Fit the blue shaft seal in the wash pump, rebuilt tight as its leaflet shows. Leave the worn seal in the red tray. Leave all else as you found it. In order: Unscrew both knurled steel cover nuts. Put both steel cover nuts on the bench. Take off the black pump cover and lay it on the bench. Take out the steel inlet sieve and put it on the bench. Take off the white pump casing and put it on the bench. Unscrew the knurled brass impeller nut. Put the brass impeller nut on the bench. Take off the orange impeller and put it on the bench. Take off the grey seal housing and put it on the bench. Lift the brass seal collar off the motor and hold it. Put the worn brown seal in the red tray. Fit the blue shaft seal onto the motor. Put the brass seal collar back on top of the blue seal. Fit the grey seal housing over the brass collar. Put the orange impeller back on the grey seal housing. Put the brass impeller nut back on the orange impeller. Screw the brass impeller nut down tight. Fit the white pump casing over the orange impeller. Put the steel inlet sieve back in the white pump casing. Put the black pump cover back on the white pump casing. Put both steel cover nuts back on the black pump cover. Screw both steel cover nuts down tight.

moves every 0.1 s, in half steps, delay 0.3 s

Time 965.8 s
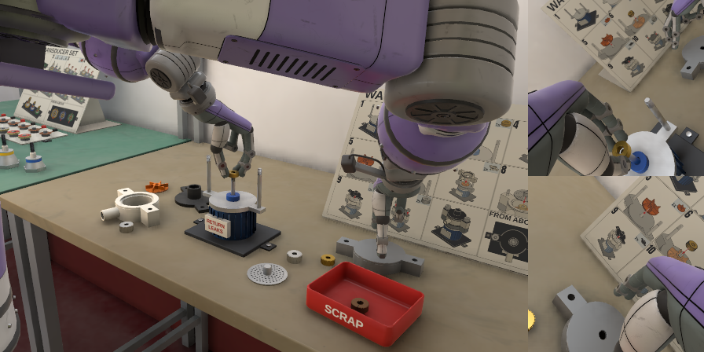C519 R552592430500600500521500598096t515488623i523601626m506606626r490540566e535509342 L485572454499600500417500445014t515467624i524438625m506440625r490457556e397505468

R498510499500498500500 L500510500
R497510501 L500510500
R500510500500498500500 L500510500e503500499
R500512500 L500510500e504498500
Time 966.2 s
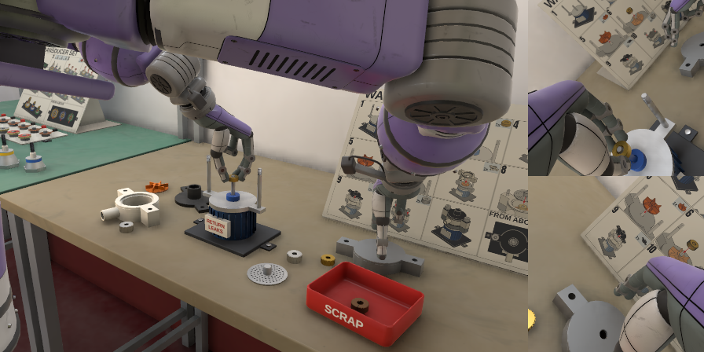C519 R552593430500600500520500598096t515488623i523601626m506606626r490540566e535510342 L485574454499600500417500445014t515467624i524438625m506440625r490457556e397506467

R500512500 L500510500
R500512500 L500512500
R502510501 L500508500
R500512500 L500510500
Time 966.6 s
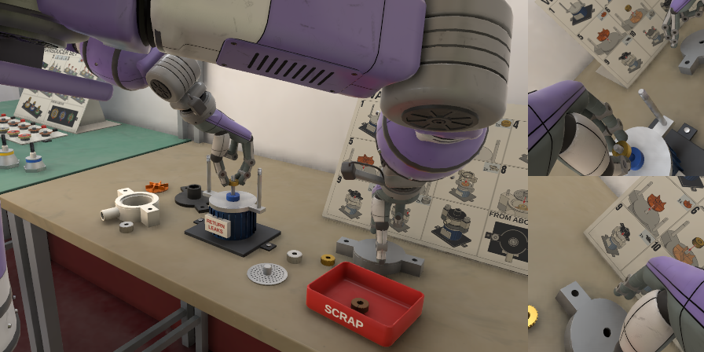C519 R552596430500600500519500598096t515488623i523601626m506606626r490540566e535511343 L485577454499600500417500445014t515467624i524438625m506440625r490457556e397507467

R500512500 L500510500
R500510500 L500510500
R500510500 L500510500
R500512500 L500510500
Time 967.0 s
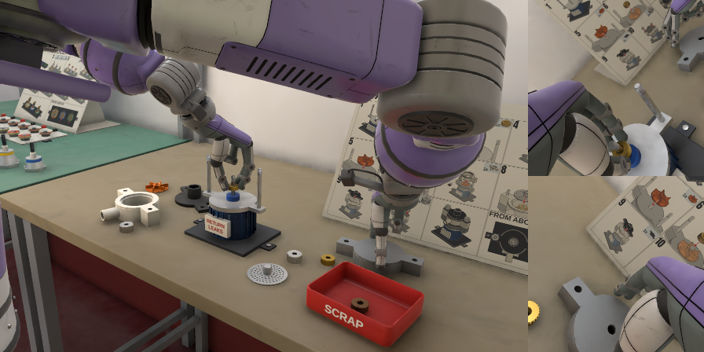C519 R552598430500600500519500598096t515488623i523601626m506606626r490540566e534512344 L485579454499600500417500445014t515467624i524438625m506440625r490457556e398508467

R500510500 L500510500t503491498
hold
hold
Rt500505501i501502499m500499499 Lt501491498i499507498
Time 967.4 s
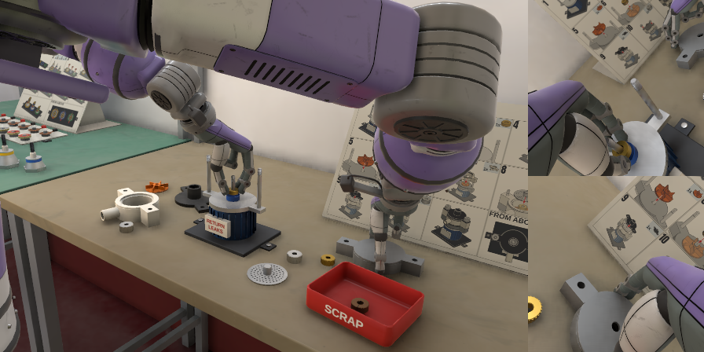C519 R552601430500600500519500598096t515488623i523601626m506606626r490540566e534514344 L485581454500600500417500445014t515467624i524438625m506440625r490457556e398509467

Rt500509502i501498500m500495500 Lt500496499i500503499m500501500
Rt500508501i500499499m500495500 Lt500501500i500499500m500499500
Rt500506500i500505498m500494500
Rt500499500m500495500 Lt500501500i500498500m500498500
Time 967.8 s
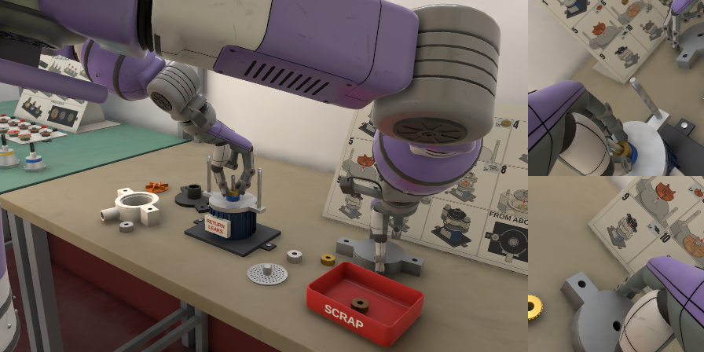C519 R552601430500600500519500598094t515493624i524599626m506604625r490540566e534514345 L486581454500600501417500445014t516468625i524438625m506440624r490457556e398509467

R500500500m500495500 Lt500502500i500498500m500497501
Rm500495500 Lt500504500i500496500m500495501
Rm500495500 Lt500508500i500493500m500488501r500502504
Rm500495500 Lm500486501r500503506
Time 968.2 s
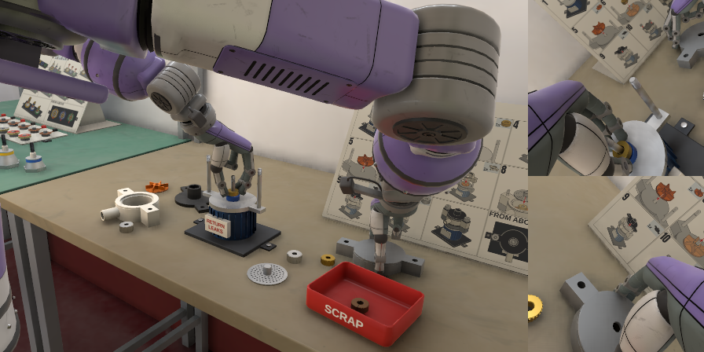C519 R552601430500600500519500598088t515495624i523599626m506597625r490540566e534514344 L485581454500600500417500445018t516470625i524435625m506439624r490457556e398509467

Rm500495500 Lm500492501r500502507
Rt500507501i500501500m500497500r500500499 Lm500499501r500501505
Rt500518502i500496501m500493500r500500497 Lm500502500r500500504
Rt500528502i500491502m500488499
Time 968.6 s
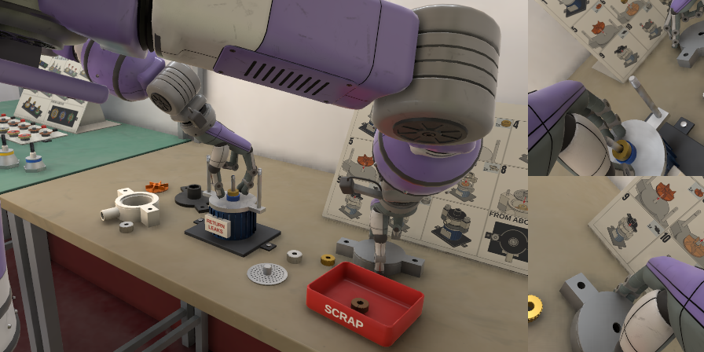C519 R552601430500600500519500598087t515494624i523599626m506592625r490540566e534514344 L485581454499600500417500445035t516478625i524429625m506426625r490460562e398510467

R500490500i500491502m500486499r500500497 L500486500
R500474500t500523500i500492501m500483498r500500497 L500466500t499500500
R496448503r500500497 L498440503500498500500
R491424504500502500500i499493501r500500497 L492420507500496500500e488450509
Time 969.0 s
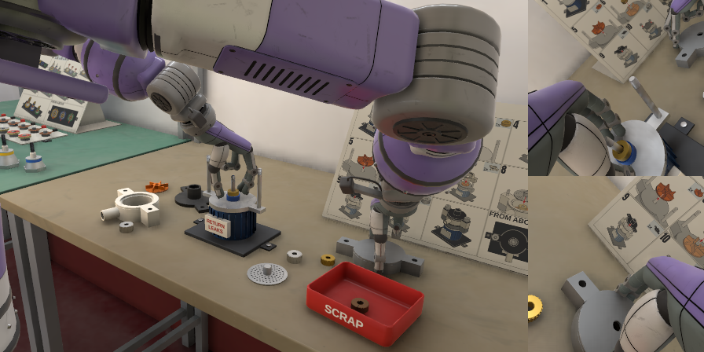C519 R552600430500600500519500598079t516501626i524596627m506594625r490540563e534514344 L485580454499600500417500445035t516478625i524428625m506428625r490460566e398509467

R483410506i499495501r500501497e510452478 L482422520500494500500
R469406510500502500500e508452482 L469442535500494500500
R454410518499504502500 L455468553499494502500
R440414521t499522500i500494501r500501498 L440488570499494502500
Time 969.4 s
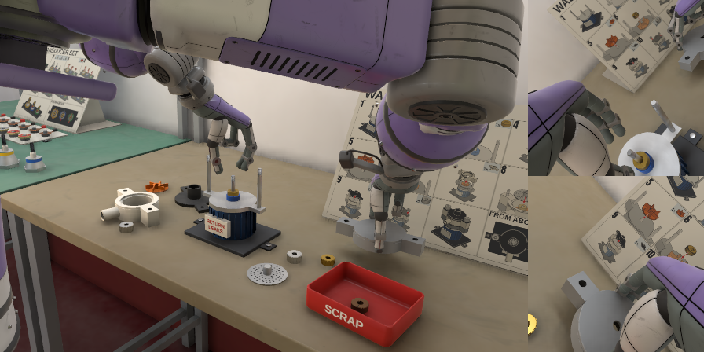C519 R549584431501600500520499598079t516501625i523595627m506593625r490541558e536506340 L483564457500600501419500442035t515478625i524428625m506428625r490460566e394500469

R428430526500502500500 L434502578500494500500
R419440530500502500500 L431506583500494500500e420494499
R411456533499502502500 L431510583500494500500e427494496
R408466533500502500500 L431514583500494500500e431498491
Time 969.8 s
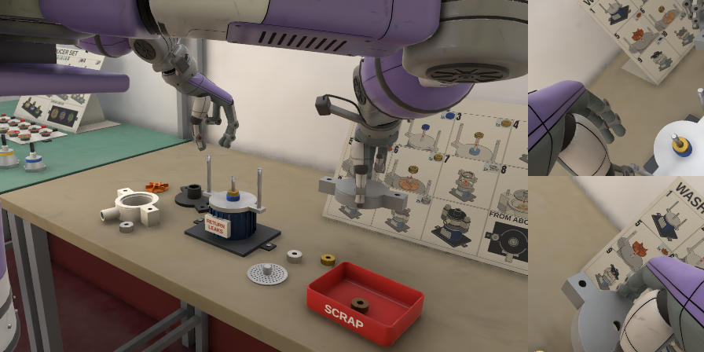C519 R536567436501600501523499597079t516500625i523595627m506593625r490542556e536499339 L470562472499600500421500438035t515478625i524428625m506428625r490460566e380498470

R404480536500502500500 L429520582500492500500e439504491
R402484537500502500500 L429522582500492500500e444504489
R401494534499504502500e485500567 L431534578500492500500e456510489
R402492537e481498572 L437538577500494500500e465510489
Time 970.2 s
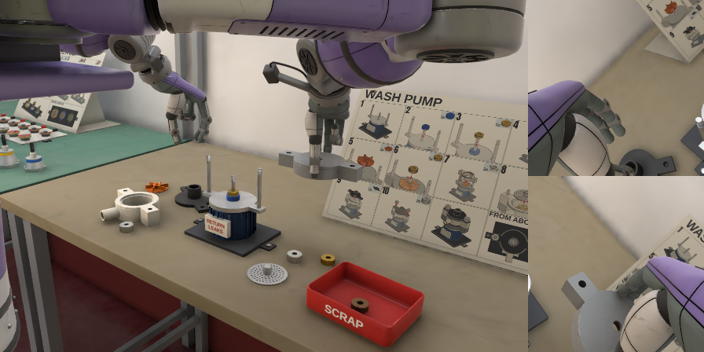C519 R519561442501600501524499597079t515500625i523595627m506593625r490542556e536498347 L457564487500600500424500435035t515478625i524428625m506428625r490460566e365497468

R405500534500502500500e475504573 L440552570500494500500e477516492
R408504533e472510574 L443568565500492500500e487524495
R424502529500502500500e472508562 L454576554502492501500e499528497
R444508519e476510546 L464588540502494501500e512536500
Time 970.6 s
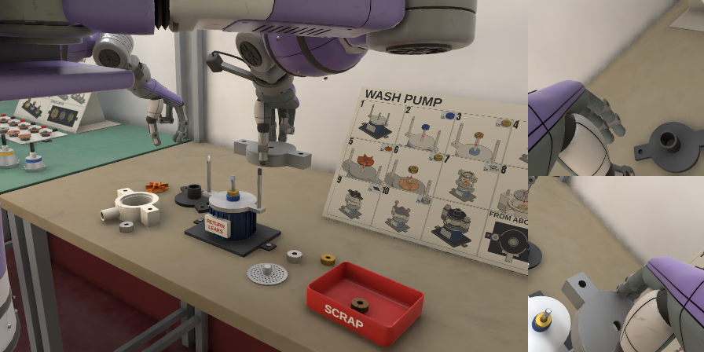C519 R498560449500600500527500596079t515500625i523595627m506593625r490542556e532498362 L443573503499600499427499432035t515478625i524428625m506428625r490460566e358499466

R472506509 L480578523501494498500e516534500
R489504503 L492562510
L499534502
L500512500
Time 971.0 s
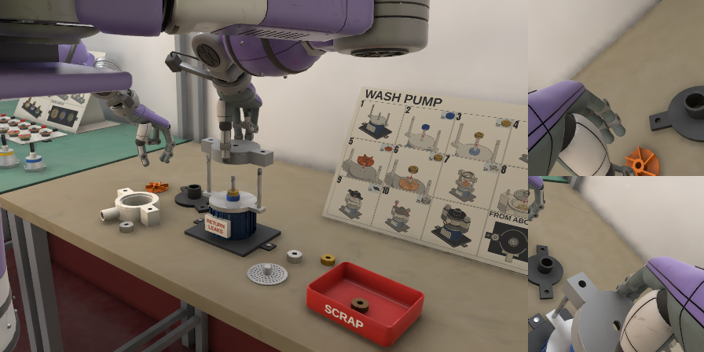C519 R486561454500600500528500596079t515500625i523595627m506593625r490542556e527500372 L435590512499600500431499428035t515478625i524428625m506428625r490460566e359506466

hold
hold
hold
Lt500502500i499497501m500502499
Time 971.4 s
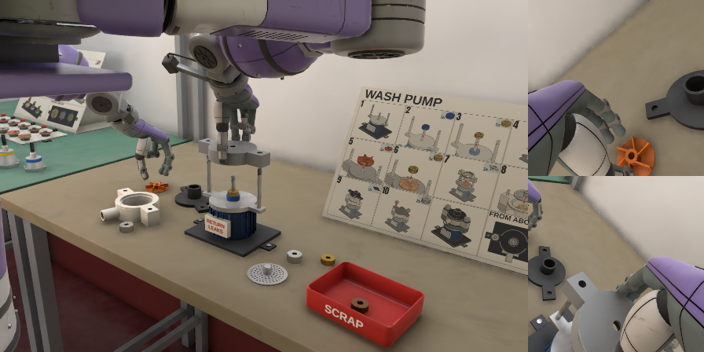C519 R485561454500600500528500596079t515500625i523595627m506593625r490542556e527500372 L435594512500600500431500428035t515478625i524428625m506428625r490460566e360508466

Lt500510501i497488502m499513492
Lt500522501i496476501m499522476
Lt500528499i493473498m500524461
Lt500523497i494480496m499513463
Lm501505480
Lm501501491
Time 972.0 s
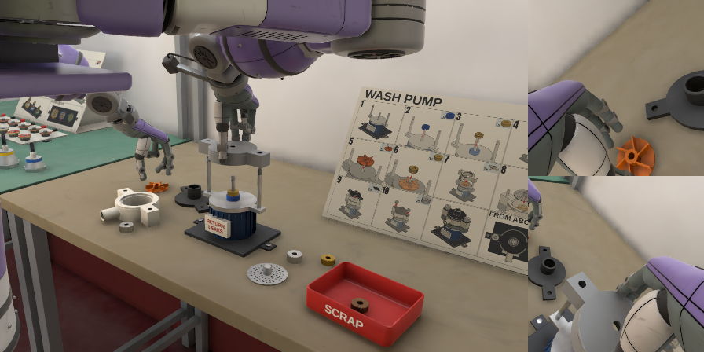C519 R485561454500600500528500596079t515500625i523595627m506593625r490542556e527500372 L435594512500600500431500428051t515494626i521409628m506448607r490460566e360508466

Lm501500495
Lt500496501i499501500
Lt500489502i499506502
R500500500 Lt501485501i500511502
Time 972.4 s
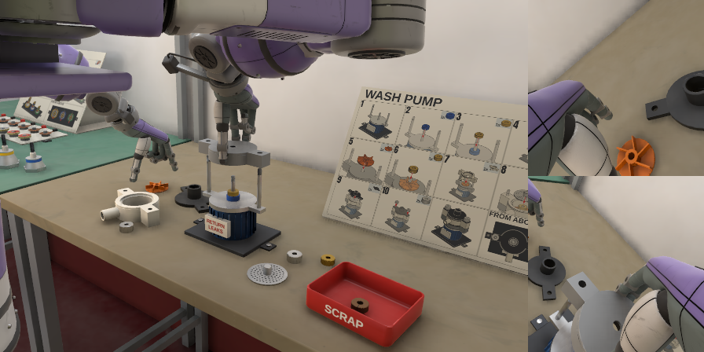C519 R485561454500600500528500596079t515500625i523595627m506593625r490542556e527500372 L435594512500600500431500428071t514512623i516394624m506457577r490460566e360508466

R500502500t498522500r500501500 L499504502t501487497i500515499
R500504500 L501506503t500490492i500511496
R500506500 L501510503500502500500t500490485i500509490
R500508500 L501510503t501491486i501510484
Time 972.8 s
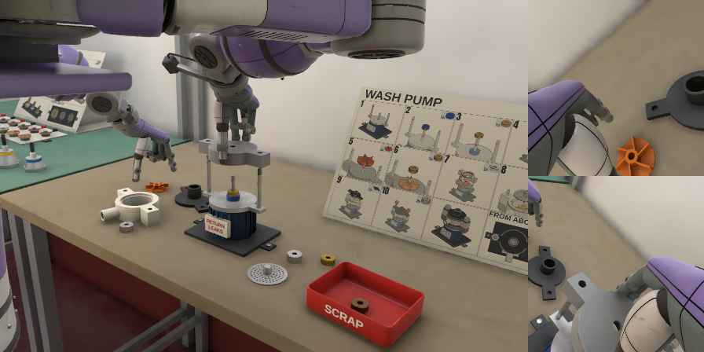C519 R485561454500600500528500596079t515500625i523595627m506593625r490542556e527500372 L435594512500600500431500428053t515498625i515404626m506456574r490460566e360508466

R500510500 L499512502500504500500t501490490i501510487
R500510500 L502510501t500496496i501509493
R500510500t501522501 L500510500502502501500t500497498i500503498
R500510500 L500510500502502501500t500498500i500501500
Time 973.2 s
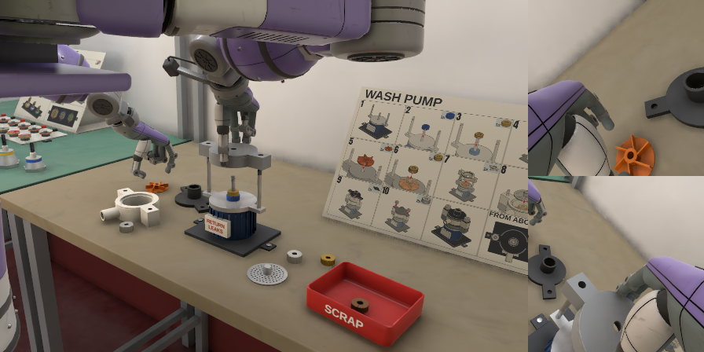C519 R486563454500600500528500596079t514500625i523594627m506593625r490543556e527501372 L435596513500600500430500428031t516485609i516421611m506456574r490460566e362509466

R500510500 L500512500500502500500t500496499i500504499m500500499r500500499
R500510500 L500512500500504500500t500498500i500502500m499500500r500500501
R500510500 L500512500t500498499i500503499r500500499
R500510500 L500510500t500502500i500500501m500500501r500500501
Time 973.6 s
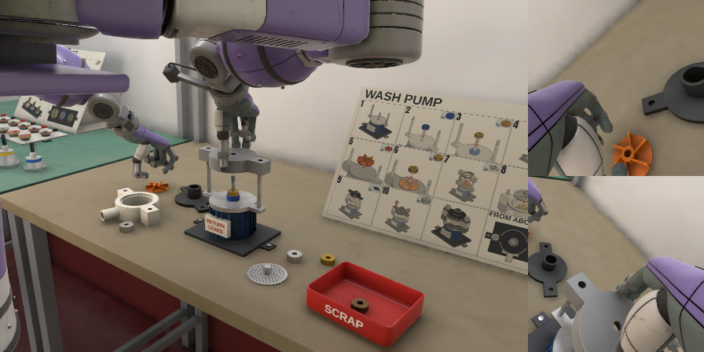C519 R486566454500600500527500596079t515500625i523594627m506593625r490543556e527503373 L435598513500600501429500430024t516480607i516426608m506456574r490460566e362510466

R500510500 L500510500t501501500i500499500
R501510498 L500510500t501500500i500499500
R500508500 L500512500t500499500
R500510500 L500512500
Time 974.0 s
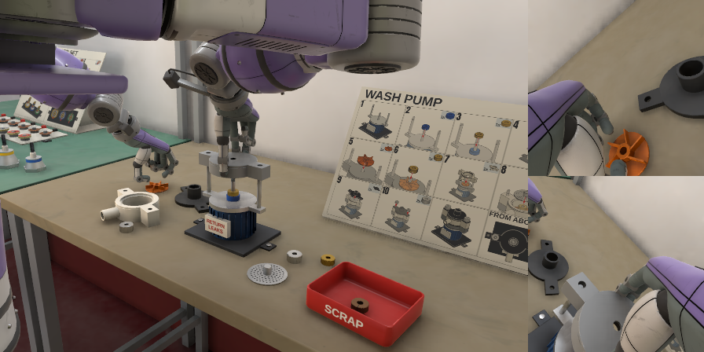C519 R486568454500600500527500596079t515500625i523594627m506593625r490543556e526504373 L436601513499600501428500431021t516479606i517429608m506456574r490460566e363512466

R500510500 L500510500
R500510500 L500510500
R500510500 L500510500
R498510499 L500512500
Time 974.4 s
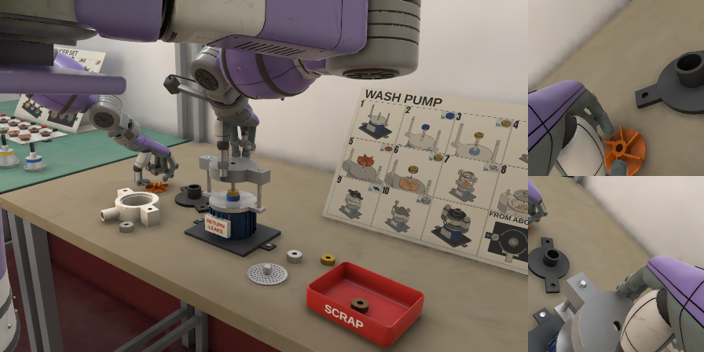C519 R486570454500600500528500596079t515500625i523594627m506593625r490543556e526506373 L436603513499600501428500431021t517478606i517428607m506456574r490460567e364513466

R498510499
R500510500
R500510500
R500510500 Li500500501
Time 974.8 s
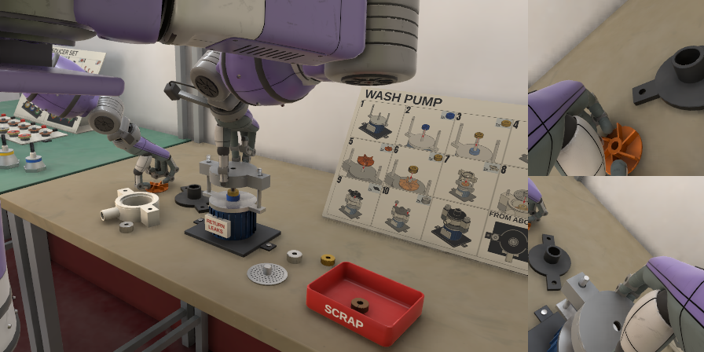C519 R485573454500600500528500596079t515500625i523594627m506593625r490543556e526507373 L436605513500600501428500431021t516478606i517428607m506456574r490460567e365514466

R500510500e499500502
R500510500e499498502
R500508500 L500502500
R500510500
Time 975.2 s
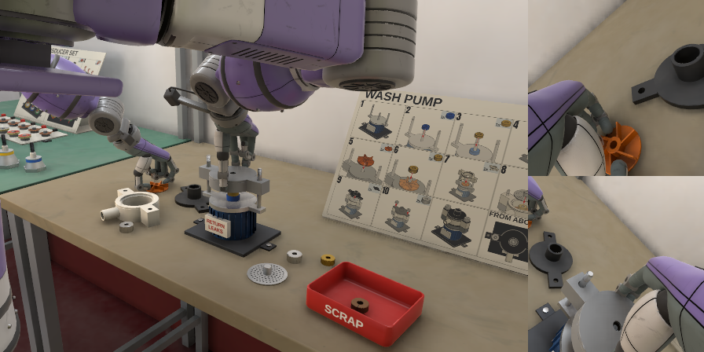C519 R486575454500600500528500596079t515500625i523594627m506593625r490543556e525508373 L436605513500600501428500431021t516478606i517428607m506456574r490460567e365514466

R500512500
R500510500
R500508500 Lt500500501
R500510500
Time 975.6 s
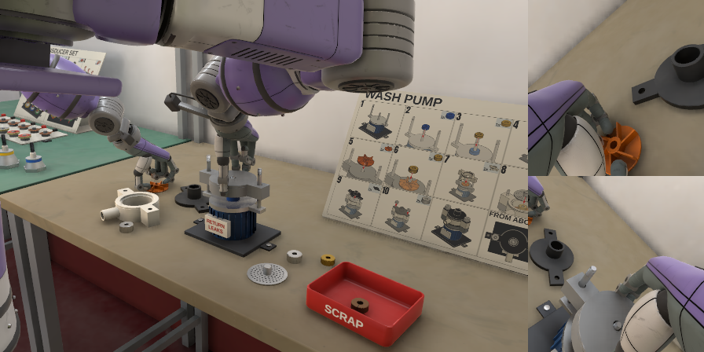C519 R486577454500600500528500596079t515500625i523594627m506593625r490543556e525509373 L436605513500600501428500431021t516478606i517428608m506456574r490460567e365514466

R500510500
R500510500 Lt501499500
R500510500 Li499500500
R500510500
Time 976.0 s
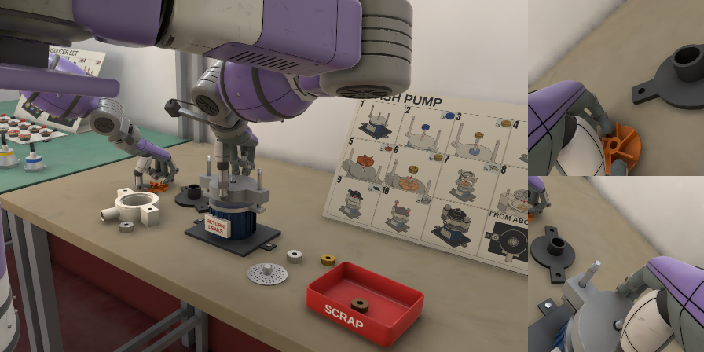C519 R486580454500600500527500596079t515500625i523594627m506593625r490543556e525511373 L436605513500600501428500431021t516478607i517429608m506456574r490460567e365514466

R500506500
Rt502522501m500483499
hold
Li499499501
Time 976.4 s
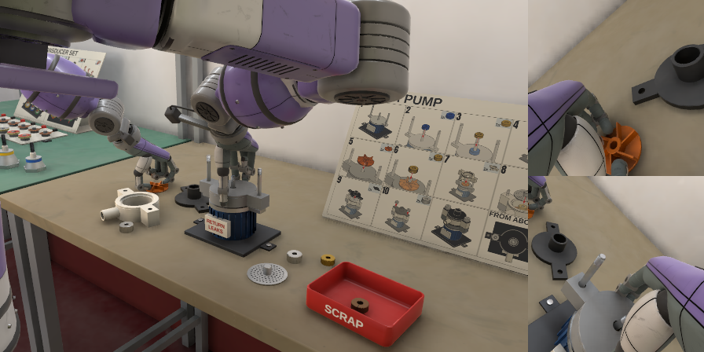C519 R486582454500600500528500596079t515500625i523594627m506593625r490543556e524512373 L436605513500600501428500431020t517477606i517429607m506456574r490460567e365514466

R500502500t500520501i499495501m500485499 Li500501501
Rt500509501i500498501m500493500 Lt500495500i500505500
Rt500499500i501500500m500501500
Rt500499500i501500500 Li500505500
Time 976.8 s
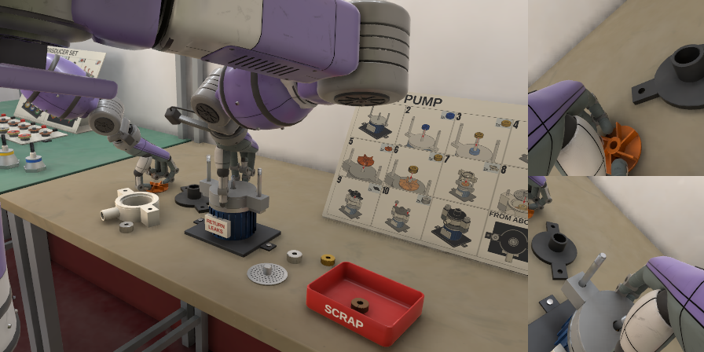C519 R486582454500600500527499596079t516500625i523595627m506593626r490543556e524512373 L436605513500600501428500431020t517477606i517428608m506456574r490460567e365514466

R500502500t500499500i500501500m500502500 Li500505500
Rt500499501m500502500 Lt500499500
Rt500498500i500502500m500504500 Lt500503500i500502500
Rt500495499i500505499m500509500r500498504 Lt500500499m500500499r500500499
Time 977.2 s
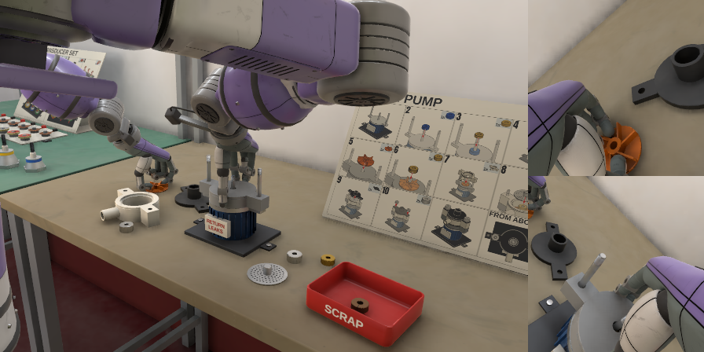C519 R486582454500600501528499596083t516497625i524596627m506594626r490543556e524512373 L436605513500600501428500431013t517473606i517434607m506456574r490460567e365514466

Rt500494499i500507498r500497506 Lt501497498i501503498m500500497r500500497
Ri500508498r500498507 Lt500496499
Ri500504499r500499505 Lt500496499i500505499m500500497r500500497
R500486500i500501500r500500504 L500488500t500497500i500504500m500500497r500500497
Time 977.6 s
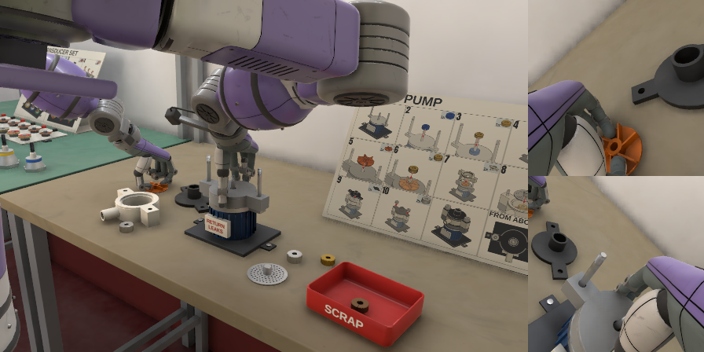C519 R486582454500600500528500596093t515493625i524600626m506602626r490542559e524512373 L436605513500600501428500431013t517474606i518436607m506456574r490460566e365514466

R500468500i500499501 L500472500500502500500i500503500m500500497r500500497
R507452495 L504446497500504500500m500500497r500500497
R518448489500502500500e515462485 L508426490497506501500t501497499i501504499m500500497r500499497
R543454476500506500500 L518412480498506499500
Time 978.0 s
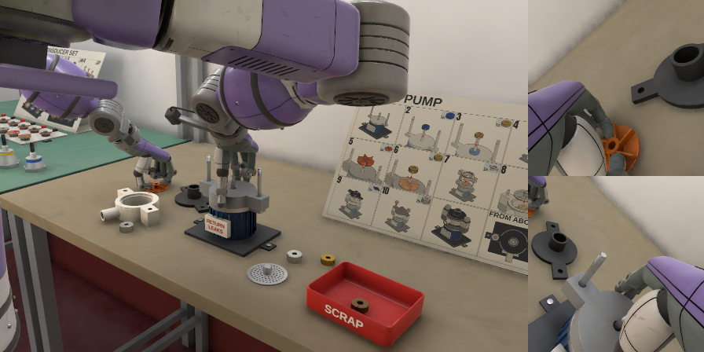C519 R486580454500600500528500596096t515489624i524605624m506604626r490540565e525511373 L436604513500600501428500431009t517471606i518438607m506456569r490460562e364513466

R569468458500508500500 L527408467500508500500t500497499i501505498m500499498r500499499e480454503
R586486449499508502500 L537416454499508502500t500496498i501506497r500499499e491460504
R592498446500508500500 L547422444499508502500m500499498r500499498e501466503
R595510445498508499500 L557434435500508500500e511476504
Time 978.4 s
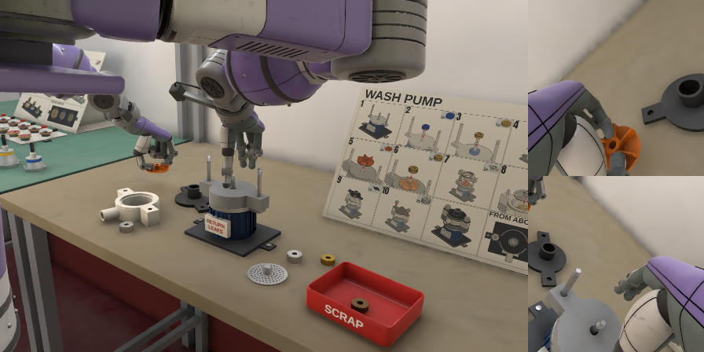C519 R494570449500600501531499595096t516489624i524604625m506604626r490540566e530504365 L439586509500600501424500435009t518470607i518438608m506456566r490459558e359504466

R589520447498508499500 L560446430500508500500m500500498r500499499e523482508
R588538449499510502500 L563458423497508501500e534488510
R582548452500508500500 L566466422498508499500e543490510
R568564460500508500500 L569472422500508500500
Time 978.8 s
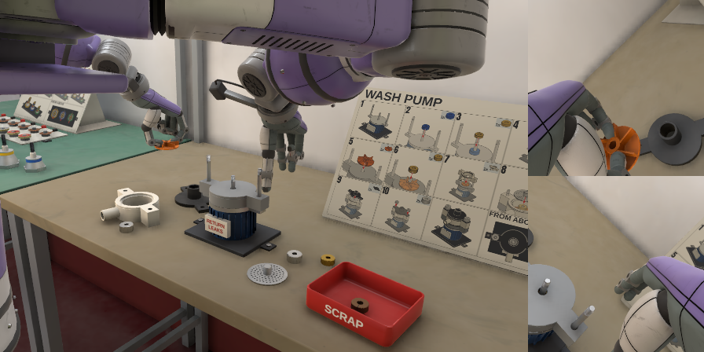C519 R511570439501600500536500593096t516489624i524604625m506604626r490540566e535502348 L448573498500600501421500439009t518470607i518438608m506455564r490458557e361498467

R546582471500508500500 L567482421499508502500
R529574484500508500500 L570484420500508500500
R514558492 L568490419500508500500e571500505
R504532497501502498500 L565494420500508500500e573500500
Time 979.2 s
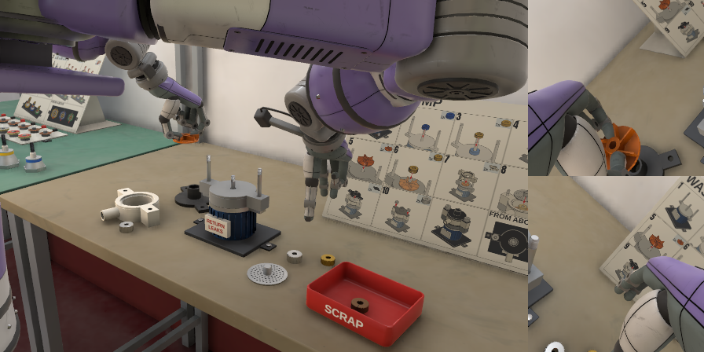C519 R527582429500600500541500591096t515489624i524604625m506604626r490540566e536507339 L462566482499600501418500443008t518470607i518438608m506455563r490457556e371497470

L568498419498508499500e578502496
L560514430498508499500
L543536448500506500500
L525544468500506500500
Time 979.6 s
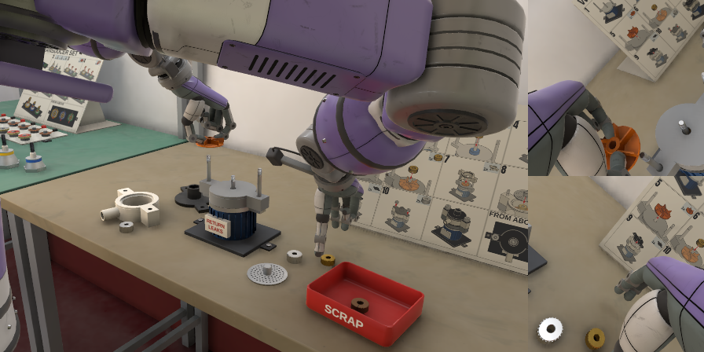C519 R530592428500600500544499590096t515489624i524604625m506604626r490540566e535511339 L479563462500600500414500449008t518470607i518438608m506455563r490457556e387497470

L512546486
R500500500 L505532496
L501514498
hold
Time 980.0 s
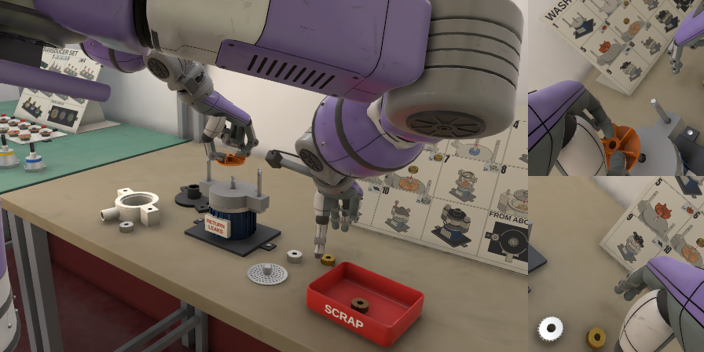C519 R530592428500600500544500590096t515489624i524604625m506604626r490540566e535511340 L485570455499600500412499452008t518470607i518438608m506455563r490457556e395503468

hold
Rt500507501i500494501m500497500
Rt500512501i500488501m500491500
Rt499513500i500487500m500489499 L500502500
R497504501t499511500i500490500m500489500 L500504500
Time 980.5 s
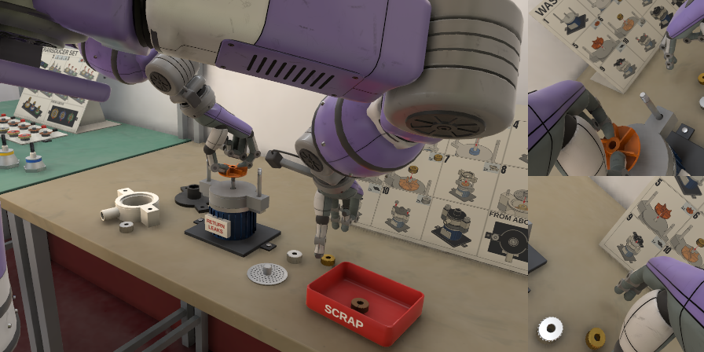C519 R530592428500600500544500590096t516490624i524604625m506604626r490540566e535511339 L485573454499600500412500452008t518470607i518438608m506455563r490457556e395504468

R497510501t500511500i500489500m500488500 L500506500
R497512501t500514500i500488500m500488500 L500508500
R500510500t500512500i500489500m500488500 L500510500
R500510500t500510500i500495500m500488500 L500510500
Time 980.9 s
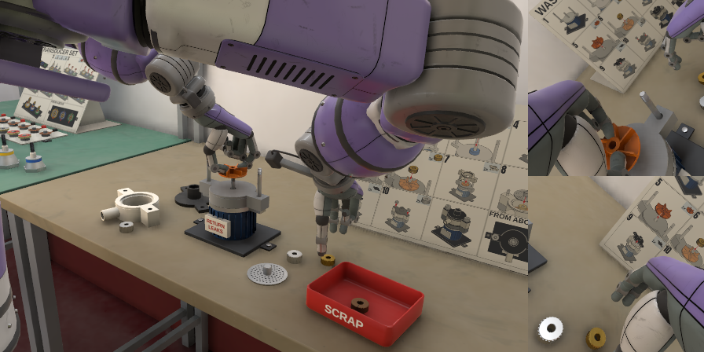C519 R529593428500600500544500590069t515506624i524588626m506591625r490540566e535512340 L485574455499600500412500452008t518470607i518438608m506455563r490457556e396505468

R500512500t500502500i500495500m500495500 L500510500
R500512500t500502500i500496500m500495500 L500510500
R500512500i500498500m500498500 L500510500
R498510499t500499500i500499500m500499500 L500510500
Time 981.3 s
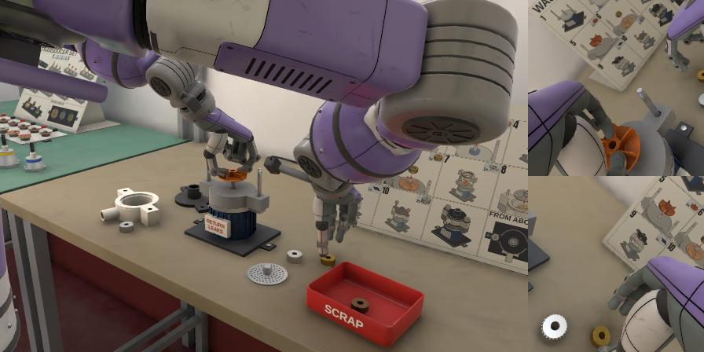C519 R529595428500600500544500590041t515520625i524576626m506575625r490540566e534513340 L485576454499600500412500452008t518470607i518438608m506455563r490457556e396506468

R500510500t500501500 L500510500
R499512502m500499500 L500512500e504500500
R499512502t500502500e500502509 L500510500
R500512500 L500510500
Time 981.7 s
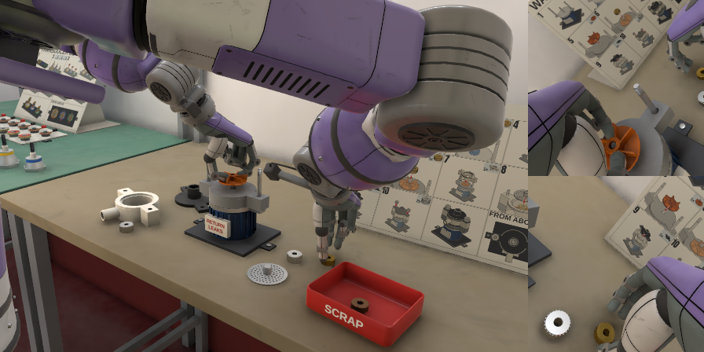C519 R529598428500600500544500590038t515520625i524573626m506573625r490540566e534514341 L485578454499600500412500452008t518470607i518438608m506455563r490457556e396507467

R501510498 L500508500
R499512497
R500510500
hold
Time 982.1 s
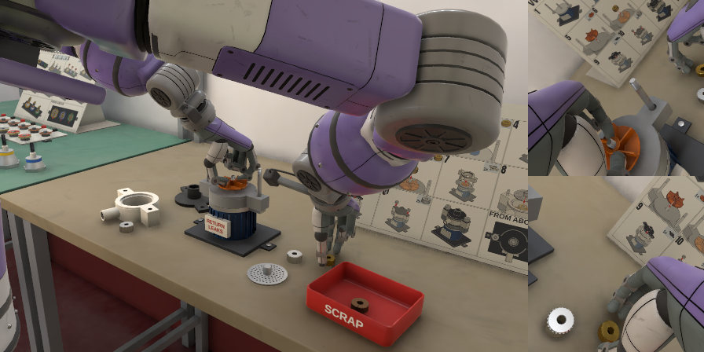C519 R529600428500600500544500590036t515521625i524572626m506572625r490540566e534515342 L486580455499600500412500452008t518470607i518438608m506455563r490457556e397508467

hold
Rt500502500i500498500m500499500 Lt499497498i501505498r500500499
Rt500506500i500494500m500495500 Lt499499499i500502499
Lt500501500i499500500r500500501
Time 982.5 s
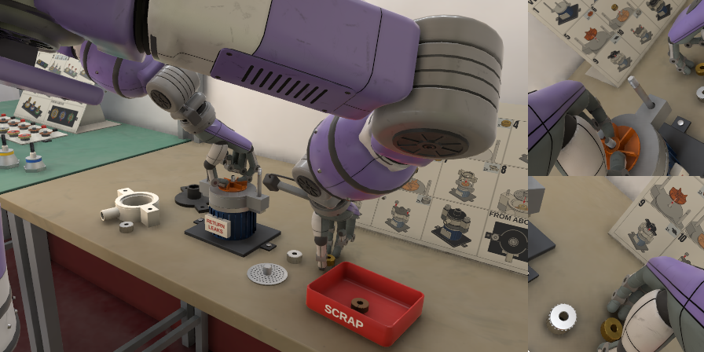C519 R529602428500600500544500590036t515521625i524572626m506572625r490540566e533516342 L485581454499600500412500452008t518470607i518438608m506455563r490457556e397508467

Rt500506500i500494500m500495500 Li500499500r500500501
Rt500506500i500494500m500495500 Lt500502500i500498500
Rt500506500i500494500m500495500 Lt500503500i500497500
Rt500507500i500494500m500495500 Lt500505501i500496500
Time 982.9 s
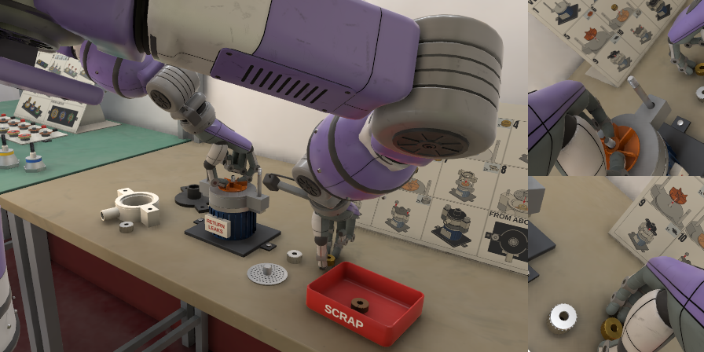C519 R529602428500600500544500590027t515525625i524567626m506567625r490540566e533516342 L486581454499600500412500452009t517470607i518437608m506455563r490457556e397508467

Rt500507500i500494500m500495500 Lt499509501i499491500m500501505r500502504
Rt500503499m501500500 Lt498512502i498487501m500502507r500501505
Rt501508498i499497499m500498499 Lt497515509i498485508m500501507r500501505
Rt501513496i499496498m500496498r500500497 Lt496513510i498487509m500500506r500501505
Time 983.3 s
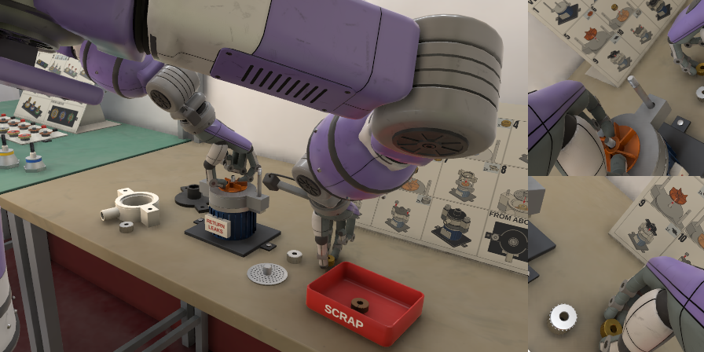C519 R529601428500600500544500590017t515528626i524560626m506562626r490540566e533516342 L485581454499600500412500452018t517477607i518431608m506456564r490458558e397508467

Rt502516495i499495497m500494497 Lt498508506i499490507
Rr500500497 Lt498506502m500500503r500501503
R502492501500496500500t501514496i499494498m500493497r500500497 L497500501t499507501
R501478503500488500500 L497482501t500506501
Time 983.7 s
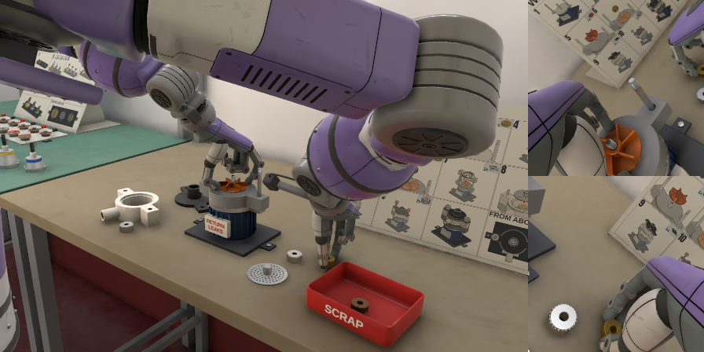C519 R529602428500600500544500590016t515530625i524559626m506562626r490540564e533516342 L486579454500600500412500452036t514487615i515416616m506457572r490459564e397507467

R501456503500470500500r500500497 L490460506500504500500t501503500
R497440501500452500500 L481444510500510500500t502498499i500502499
R495436502500446500500t501513497r500501497e512424502 L467454514500512500500t501497499i500503499
R494444503500448500500 L455470519500512500500i500503499
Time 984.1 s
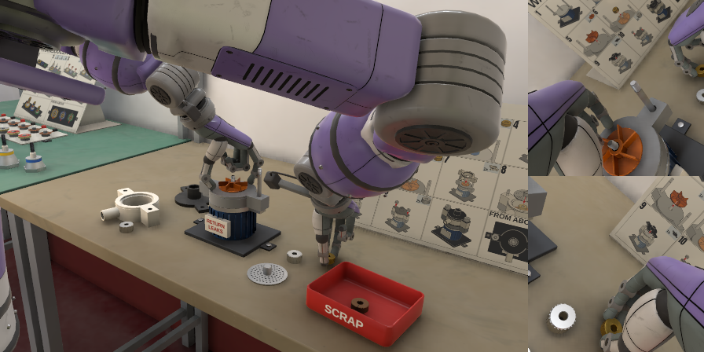C519 R529599428500600500538500593015t515530625i524560626m507562625r490540561e535512341 L485577454499600500412500452045t513494617i515412618m506457574r490460566e395505468

R494450506499454502500 L449480522500512500500e442474506
R494450506500456500500m499493497r500501498e501454510 L448482524500512500500t500499500
R493448508500454500500e501488494 L445488524500512500500
R487450507499450502500e500514488 L441494524499512502500
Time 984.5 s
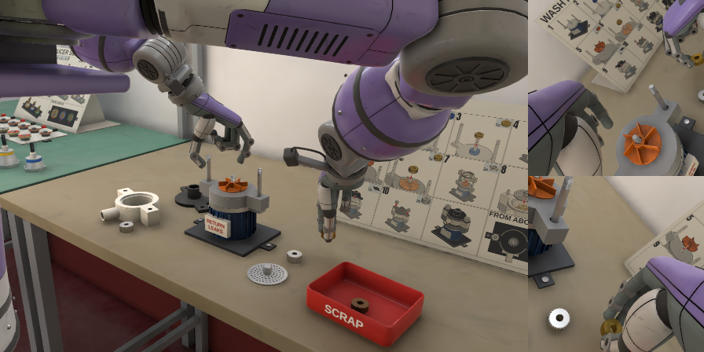C519 R528587428500600500501500600015t515530625i524559626m507562625r490541558e536497342 L478568458500600501408500460041t515492616i515415617m506457574r490460566e384499470

R481446510499446502500e499516497 L434496527499514502500
R472438517500438500500 L423498535500516500500
R460438523500428500500 L410508539499518502500
R448440531500424500500 L409516541500520500500
